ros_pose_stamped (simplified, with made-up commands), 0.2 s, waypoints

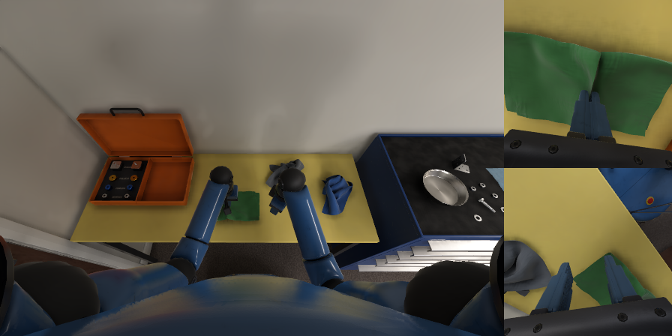R 410 -98 132, 6 8 -99, -84 54 0, 46. L 458 103 50, 0 0 -100, 0 100 0, 2. Base. Head 0 57. Camera 100 0 887, 54 0 -84, 0 -100 0
right_pose: {position: {x: 0.4103, y: -0.0979, z: 0.1320}, orientation: {x: -0.480, y: 0.876, z: 0.022, w: 0.045}}
right_gripper: {position: 0.0457}
left_pose: {position: {x: 0.4575, y: 0.1030, z: 0.0499}, orientation: {x: -0.001, y: 1.000, z: -0.001, w: 0.002}}
left_gripper: {position: 0.0021}
base: {forward: 0.0000, left: 0.0000, turn_left: 0.000}
head: {pan: 0.000, tilt: 1.001}

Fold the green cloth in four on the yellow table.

right_pose: {position: {x: 0.4103, y: -0.0979, z: 0.1319}, orientation: {x: -0.480, y: 0.876, z: 0.022, w: 0.045}}
left_pose: {position: {x: 0.4577, y: 0.1020, z: 0.0666}, orientation: {x: -0.001, y: 1.000, z: 0.000, w: 0.000}}
left_gripper: {position: 0.0007}
base: {forward: -0.0002, left: -0.0002, turn_left: 0.000}
